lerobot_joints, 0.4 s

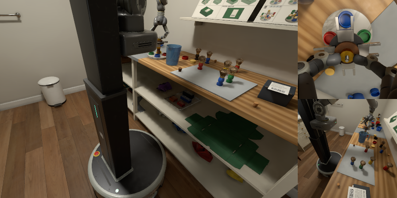R joints -18 50 27 79 -42 67 -94, 596 373 1015, 0 0 -100, -58 82 0, 23, tips 0 -25 158, 30 123 158, 0 21 161, -30 124 157. Torso joints 863. Base. Camera -310 -583 1226, 54 64 -55, 77 -63 3
{"j1.pos": -18.2, "j2.pos": 49.6, "j3.pos": 26.5, "j4.pos": 78.5, "j5.pos": -42.1, "j6.pos": 67.3, "j7.pos": -94.2, "grip.pos": 15, "thumb_x.pos": 0.0, "thumb_y.pos": -24.9, "thumb_z.pos": 158.5, "index_x.pos": 30.3, "index_y.pos": 123.2, "index_z.pos": 158.4, "middle_x.pos": 0.0, "middle_y.pos": 21.5, "middle_z.pos": 161.0, "ring_x.pos": -30.3, "ring_y.pos": 124.4, "ring_z.pos": 157.3, "t1.pos": 862.9, "forward.pos": 0.0, "left.pos": 0.0, "turn_left.pos": 0.0}

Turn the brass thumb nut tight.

{"j1.pos": -17.4, "j2.pos": 50.0, "j3.pos": 28.0, "j4.pos": 78.5, "j5.pos": -43.6, "j6.pos": 67.5, "j7.pos": -102.5, "grip.pos": 5, "thumb_x.pos": 0.0, "thumb_y.pos": -23.6, "thumb_z.pos": 156.5, "index_x.pos": 30.3, "index_y.pos": 116.9, "index_z.pos": 163.6, "middle_x.pos": 0.0, "middle_y.pos": 14.1, "middle_z.pos": 157.3, "ring_x.pos": -30.3, "ring_y.pos": 116.8, "ring_z.pos": 163.4, "t1.pos": 862.8, "forward.pos": 0.2, "left.pos": 0.0, "turn_left.pos": 0.0}
